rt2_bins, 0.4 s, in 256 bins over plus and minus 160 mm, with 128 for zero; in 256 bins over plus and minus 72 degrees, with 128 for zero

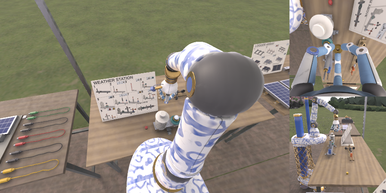R 386 -91 232, 0 0 -100, 89 -45 0, 19, tips 0 -17 146, 16 9 146, -15 9 146. Base. Head -14 50. Camera 14 132 757, 62 -16 -77, -25 -97 0

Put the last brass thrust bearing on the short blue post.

0 116 58 153 128 128 109 246 128 128 128 128 128 128 128 128 128 128 128 128 128 128
